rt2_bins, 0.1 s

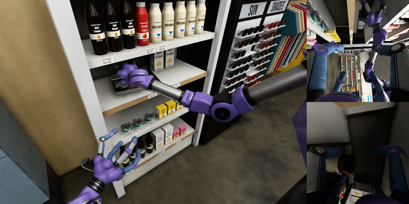R 915 -362 1030, 83 -50 -25, -25 -73 64, 116, tips 0 -68 179, 67 0 179, 0 67 179, -68 0 179. L 639 2 901, 0 -99 14, 71 10 70, 120, tips 0 70 179, 70 0 179, 0 -69 178, -70 0 179. Camera 317 336 1446, 38 -71 -59, -89 -46 -2

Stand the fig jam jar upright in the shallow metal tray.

0 120 133 131 128 128 128 104 128 128 128 128 128 128 128 128 128 128 128 128 128 128 128 128 128 128 99 128 128 128 128 128 128 128 128 128 128 128 128
